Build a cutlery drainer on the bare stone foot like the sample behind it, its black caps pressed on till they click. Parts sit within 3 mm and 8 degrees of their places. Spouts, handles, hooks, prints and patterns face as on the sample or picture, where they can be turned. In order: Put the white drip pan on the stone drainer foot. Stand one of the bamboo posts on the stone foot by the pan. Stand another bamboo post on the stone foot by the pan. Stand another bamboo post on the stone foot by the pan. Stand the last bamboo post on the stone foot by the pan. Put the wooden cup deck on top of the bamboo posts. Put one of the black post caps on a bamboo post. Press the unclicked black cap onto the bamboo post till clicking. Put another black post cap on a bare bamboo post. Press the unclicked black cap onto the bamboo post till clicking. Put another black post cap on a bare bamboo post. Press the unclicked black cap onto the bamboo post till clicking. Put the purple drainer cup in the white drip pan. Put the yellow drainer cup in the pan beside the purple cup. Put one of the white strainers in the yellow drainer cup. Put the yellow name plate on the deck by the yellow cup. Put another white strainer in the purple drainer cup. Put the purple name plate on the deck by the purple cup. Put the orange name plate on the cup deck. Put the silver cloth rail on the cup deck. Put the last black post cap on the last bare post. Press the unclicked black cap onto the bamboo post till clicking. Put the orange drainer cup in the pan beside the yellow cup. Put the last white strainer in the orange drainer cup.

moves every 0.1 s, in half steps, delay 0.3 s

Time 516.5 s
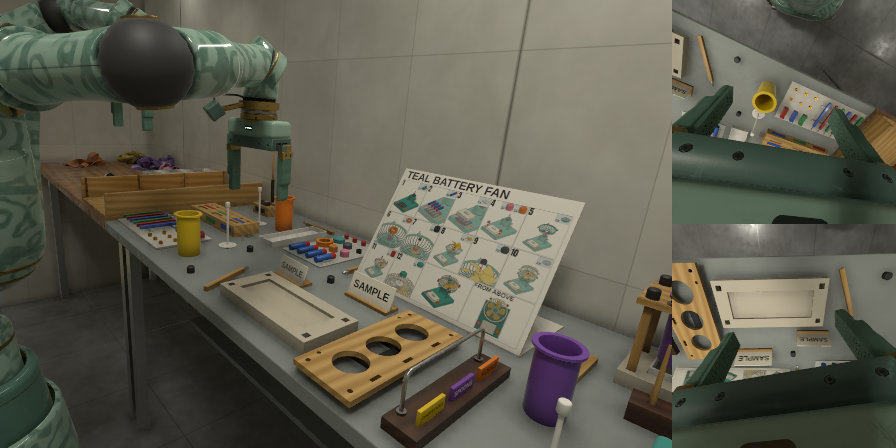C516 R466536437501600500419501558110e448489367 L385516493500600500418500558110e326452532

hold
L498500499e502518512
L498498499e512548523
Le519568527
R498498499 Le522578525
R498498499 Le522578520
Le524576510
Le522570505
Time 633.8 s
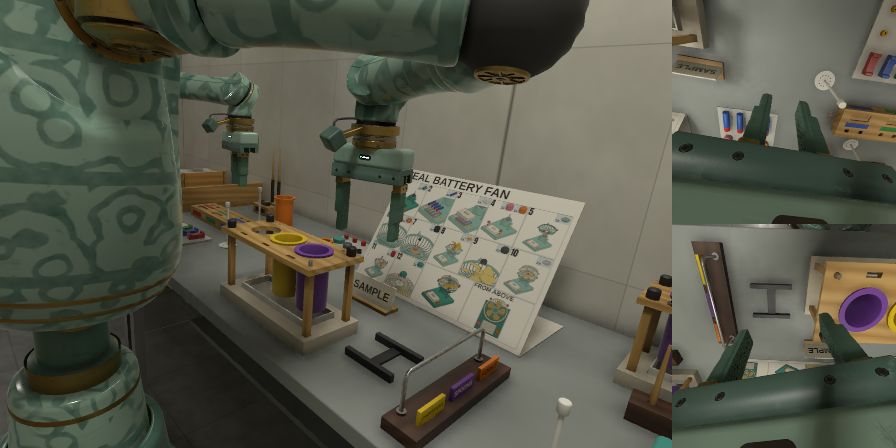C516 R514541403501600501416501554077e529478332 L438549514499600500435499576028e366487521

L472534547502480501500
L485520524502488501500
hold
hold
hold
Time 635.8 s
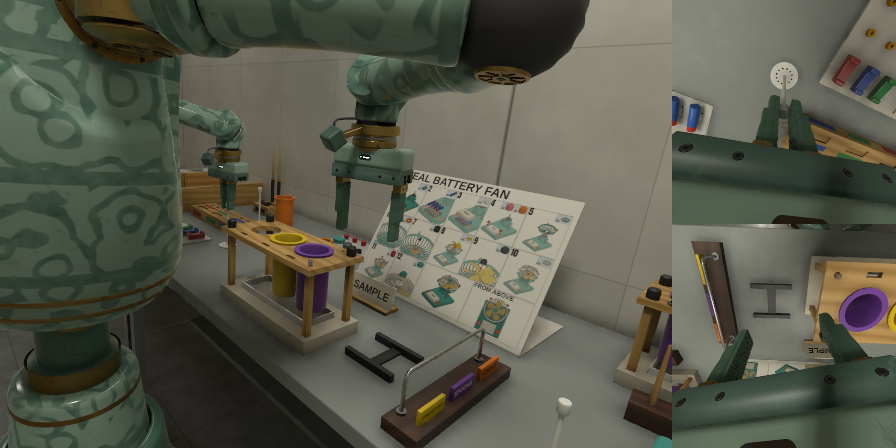C516 R514541403501600501416501554077e529478332 L428569532498600500419498558012e361493519

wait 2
R507498488500504500460 L500484500
R515502474500506500460 L502466496500502500500
R526516454500510500460 L505436487500510500500
R538534436500512500475 L513412475500516500500
R544548425500510500500 L517398470500520500500
R545558424500510500500 L519396465500522500500
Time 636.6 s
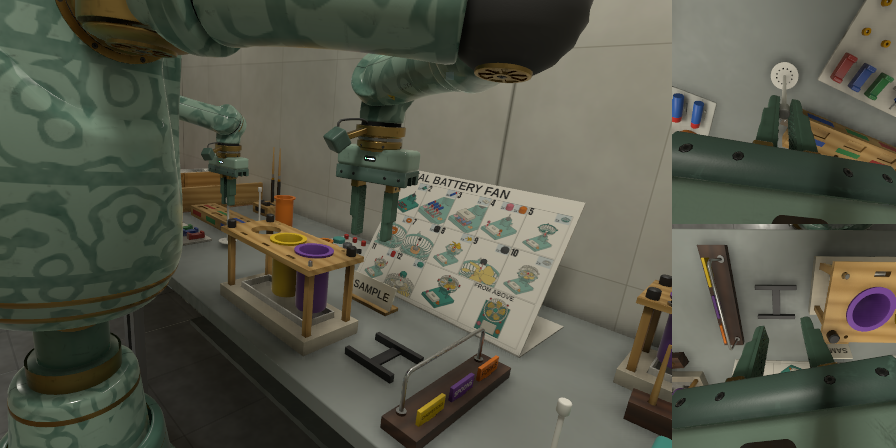C516 R518544396501600501419501559015e527478326 L429560531498600500421499562012e360490520

R544562425500510500500 L524398458500524500500
R543566429500510500500 L528402449499526502500
R541572433500512500500 L535410439499528502500
R537576438501512498500 L540418430499528502500
R531578448501512498500 L544434421498528499500
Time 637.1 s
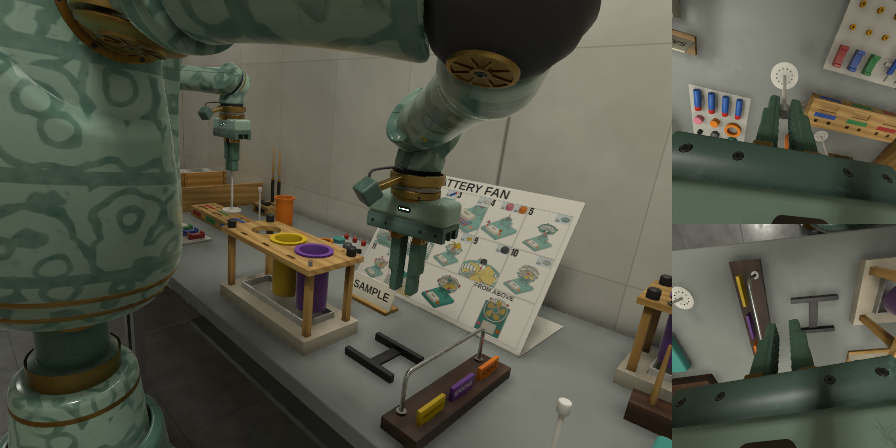C516 R529558379500600501424500565013e519481310 L434536521499600501434499575012e363481522

R525576456500512500500 L548446412498528499500
R516558472500510500500 L552460407500526500500
R509538484501506498500 L556472404499526502500
R505518493 L555486401498524499500e592488487
R501504498 L555494401498522499500e589498483
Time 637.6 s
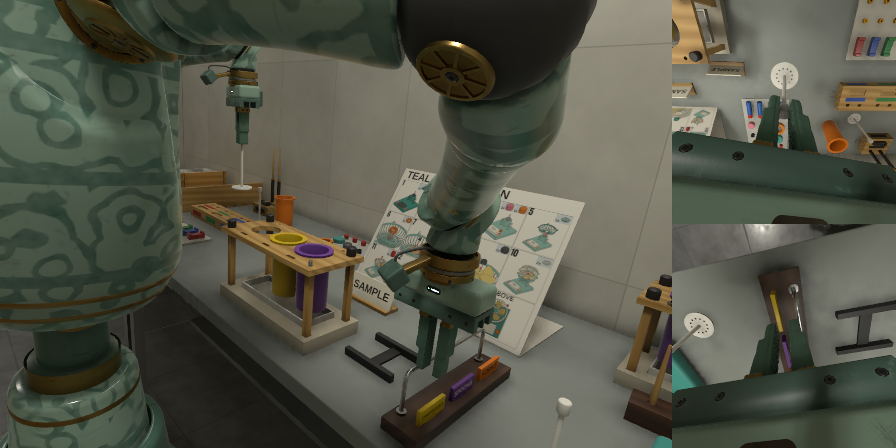C516 R536577366500600501432500573013e517483308 L446520500499600501455499589012e379472523

L555500400498520499500e595498475
L555502401498520499500e594498468
L555506401499520497500e596500458
L555510401501520498500e594508453
L556516404500522500500e593512444
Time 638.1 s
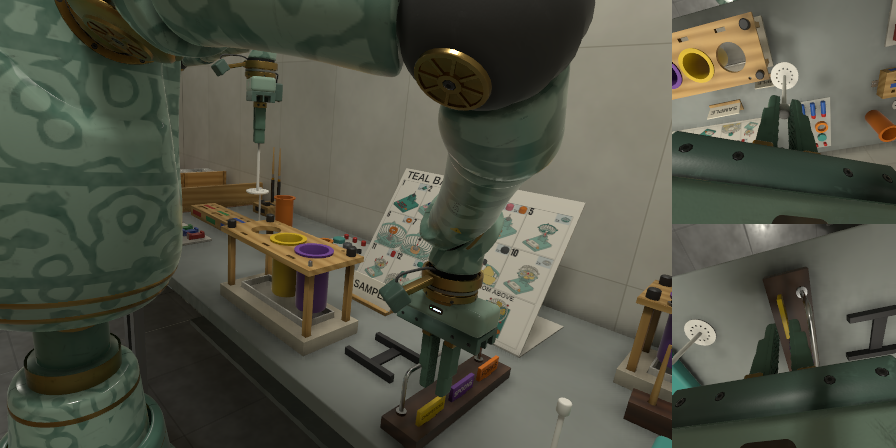C516 R537580365501600501432500574013e517484308 L461518474499600500474499596012e404470517

L556522404498524499500e586522441
R500500500 L551530411499524497500e576530439
L546532417499524497500e564534440
L535528439498518499500e547530450
L521522465498512499500
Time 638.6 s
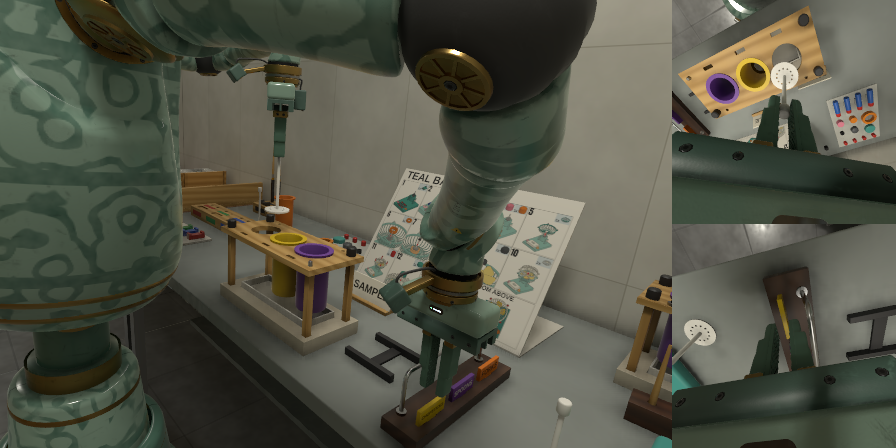C516 R537580365501600501432500574013e517484308 L475523449499600501494499600012e428474501

L509512484
L502504496501502498500
hold
hold
hold
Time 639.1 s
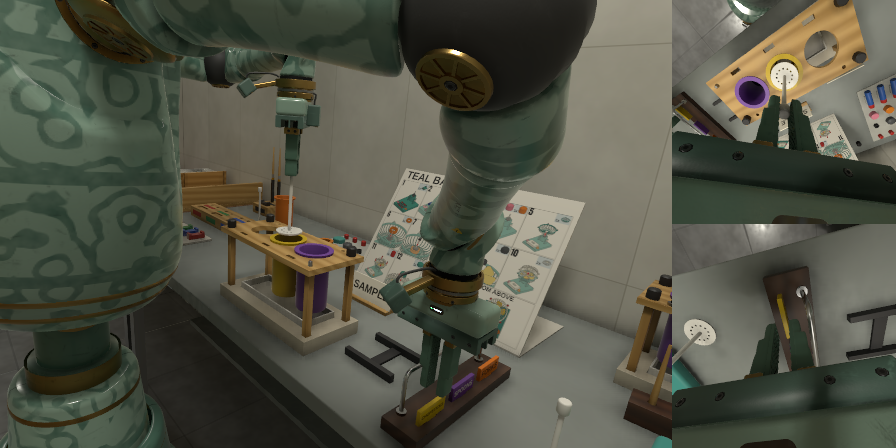C516 R537580365501600501432500574013e517484308 L481528440500600501504499600012e435478494

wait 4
L499508502497500501500
L499518502
L500524500
L500526500500500500500
L498536499
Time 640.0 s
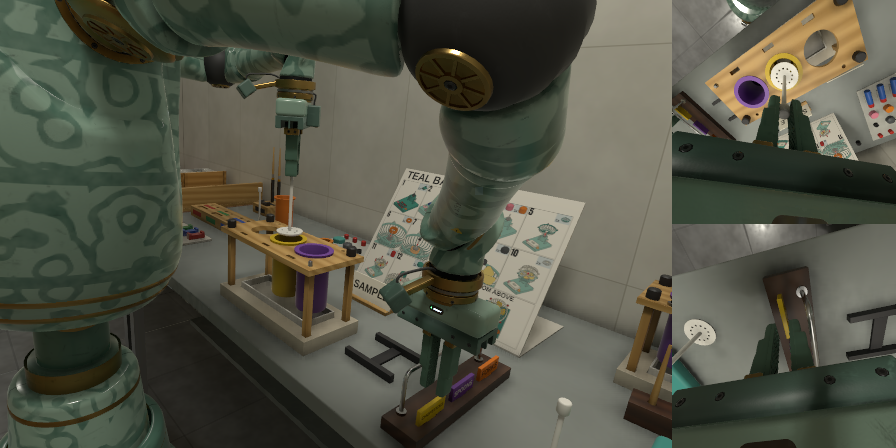C516 R537580365501600501432500574013e517484308 L481529440499600500504500600012e434480494

L498550499
L498572499e492562492
L500584500e489572489
L500578500
L498558499
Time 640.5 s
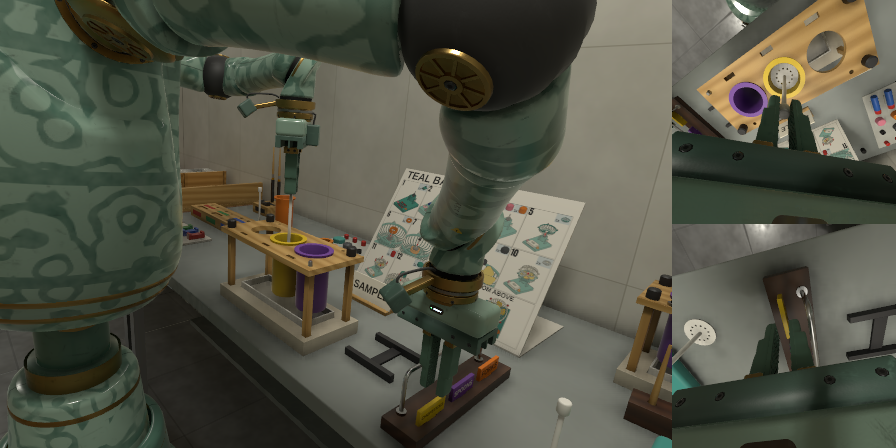C516 R537580365501600501432500574013e517484308 L480542440498600500504500600012e433489493

L498542499
L500526500
L500512500
hold
hold
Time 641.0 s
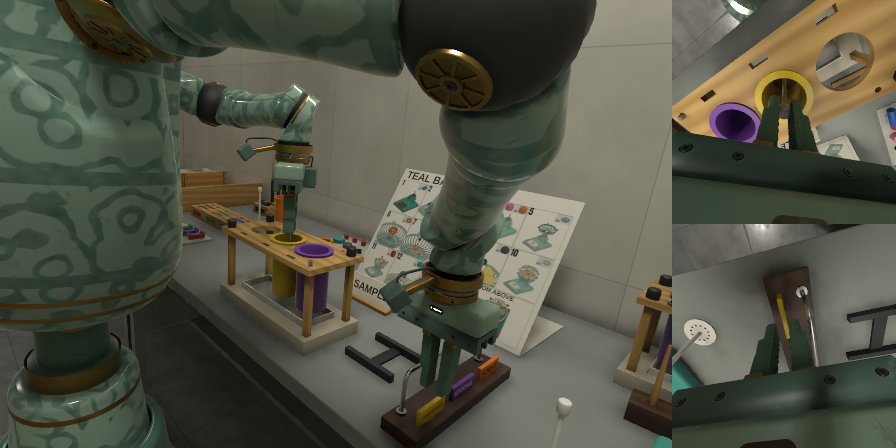C516 R537580365501600501432500574013e517484308 L480557440498600500504500600012e431501491

R500508500 L498500499500500500511
R499518502 L500498500
R499532502 L500488500
R500538500500502500500 L500478500
R498534499 L498472499
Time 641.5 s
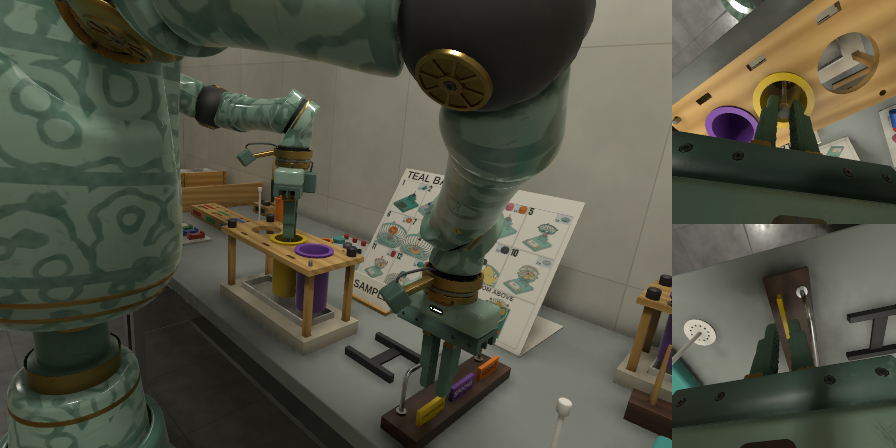C516 R537581365501600501432500574013e517485309 L480558440499600500504500600023e431501491

R498524499 L498474499
R498512499 L498482499
hold
hold
R500498500500500500487 L500500500
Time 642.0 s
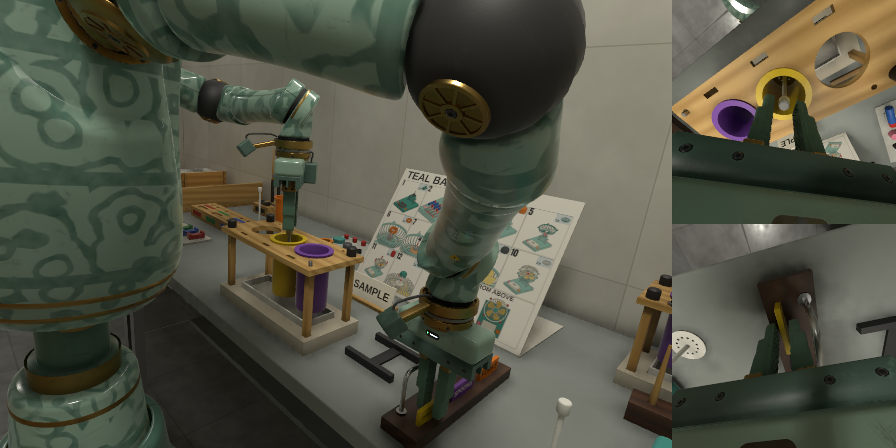C516 R537589365501600501433500574013e518488312 L480552440499600500504500600023e432496492

hold
hold
hold
hold
hold
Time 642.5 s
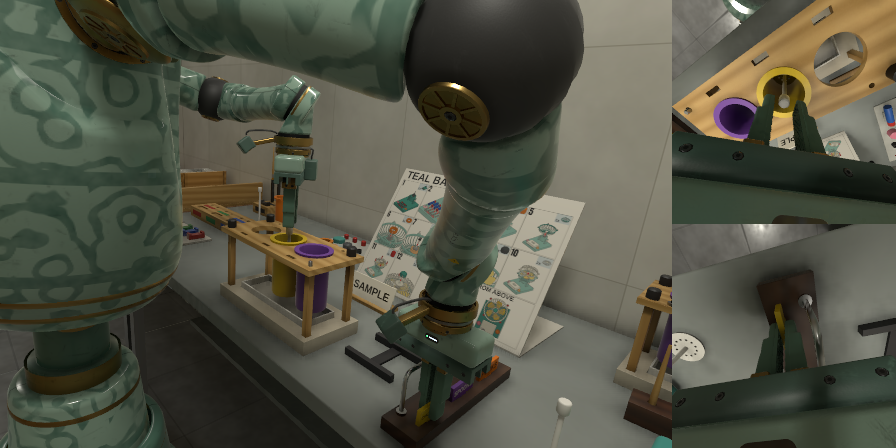C516 R537589365501600501433500574005e518488312 L480552440499600500504500600023e432496492

R500484500 L496494514501496498505
R500468500500498500500 L491486531502492496500
R497448501500486500500 L483478560505484493500e465488542
R497434501499474502500 L478472584506478492500
R497418501501466503500 L475472600508476490500
R497412503501462503500 L473474606509474489500
R496412505501462503500 L471478609509474489500
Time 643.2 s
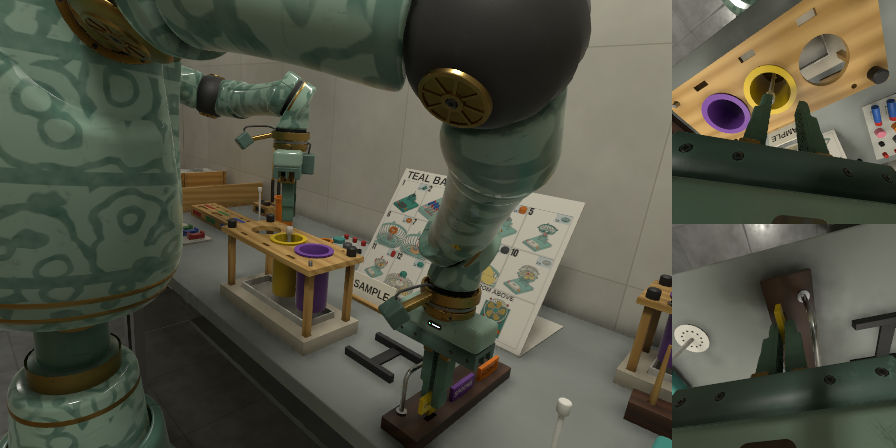C516 R537579365500600501426500567005e517484308 L478548451503600503494498600028e425494501

R494418508501462503500 L471482609507476490500e421492547
R493424512503462503500 L471488609507478490500e421500538
R489432515503462503500 L470492611508478490500e421500532
R487440521501462503500 L469494610508478492500e424498526
R485448524501460503500 L470496611508478492500
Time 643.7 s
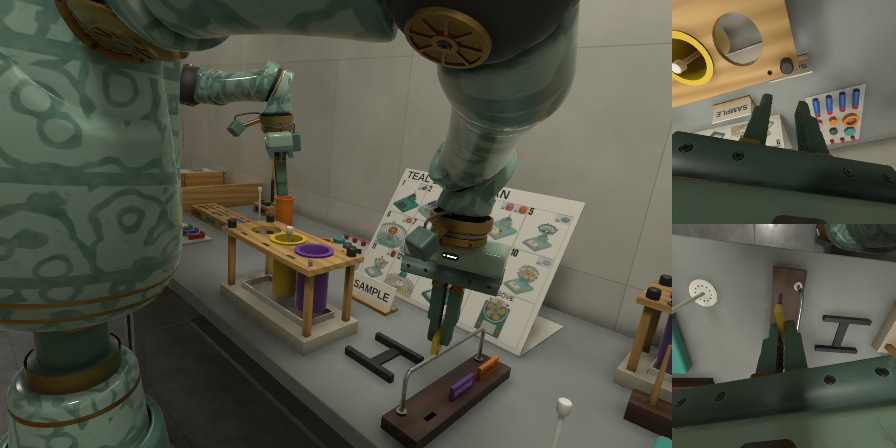C516 R536559367499600502409498541005e512478302 L471543477511599510473493596028e405490515

R482456527501460503500 L470498613508478490500
R481466529501462503500 L471498609509476489500
R480474533501462503500 L469498609509476489500
R478482536503462503500 L470498611507476490500
R473490543503462503500 L470498613507476490500
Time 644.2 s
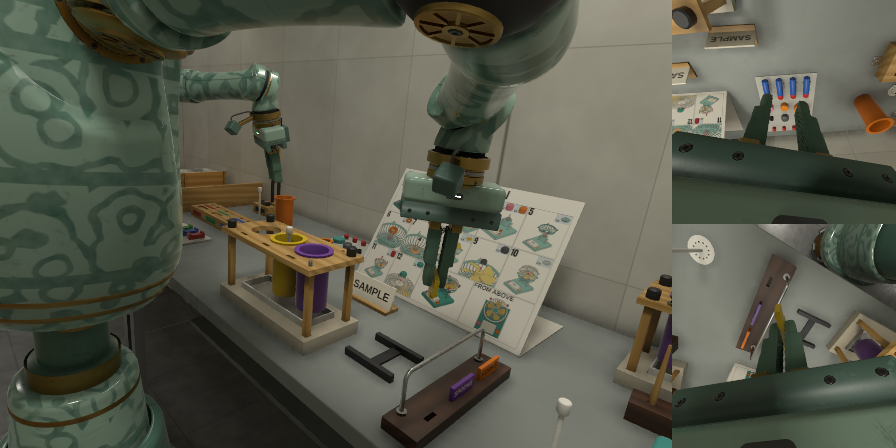C516 R532545373496600502400496506005e514477304 L463542507516597520453490588028e385490520

R467496551504462502500e528504542 L470498611509476489500
R461502557502462501500e532504548 L469500609509476489500
R458502558502462501500 L469502610508478490500
R457502556503462503500 L468508612508478490500
R461502551503462503500 L469512610509476489500
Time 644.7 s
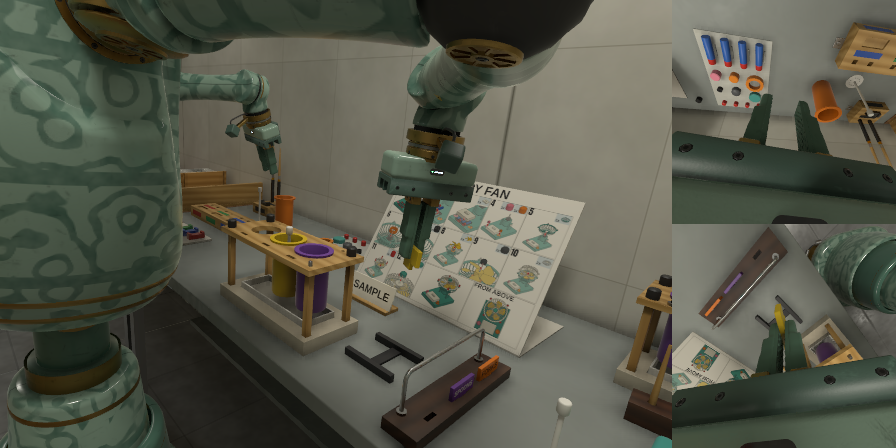C516 R525542384493600502404494471005e521478313 L456541536520593530434490575028e372490521

R469502537504462502500 L470518607507476488500
R478502526504462500500 L471524605507474488500
R483500521504462500500 L471532605510474487500
R481500518504462502500 L472540601510474487500
R481500518504462502500 L475546596509474489500
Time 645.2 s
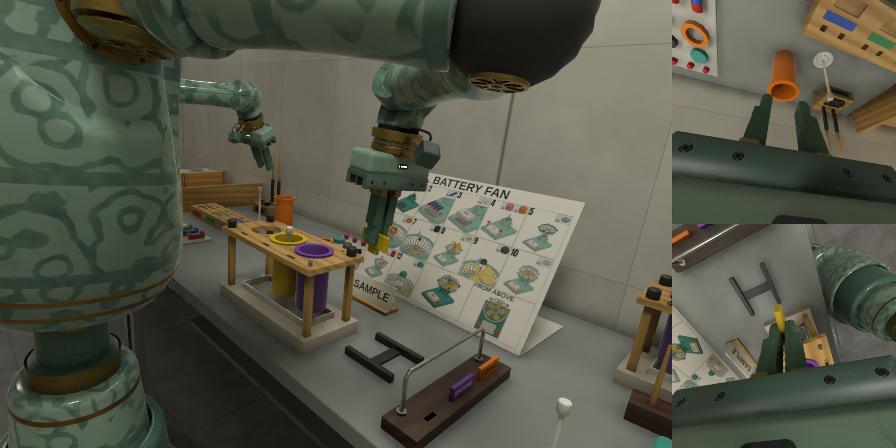C516 R515542397491600501420493440005e526481325 L447545566521589541419492558028e368492521

R481502518502464501500 L478546584508476490500
R481502518503464499500 L484536558508482492500
R481500518504462500500 L492526536505490493500
R480500517504462502500 L498512514
R480500517504462502500
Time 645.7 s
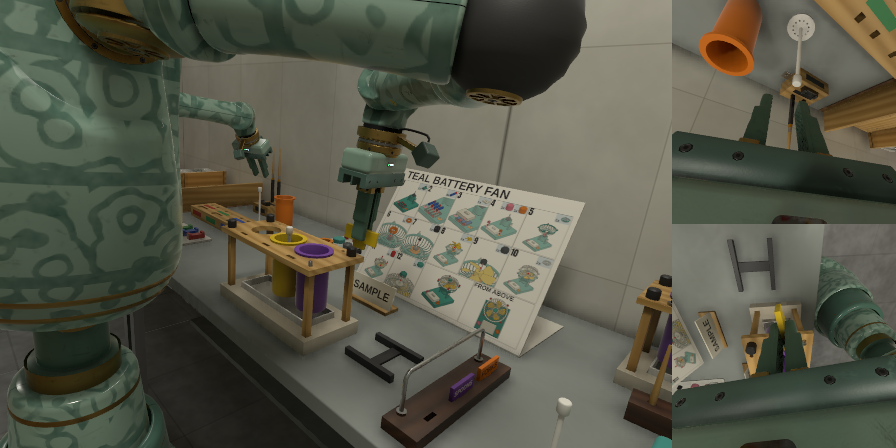C516 R511543402490600500446495416005e529483332 L440556591518584552408497538028e374497519

R480500517504462502500
R481500518504462500500 L500500500
R479502519504460500500
R477502519503462499500
R474500520502462501500
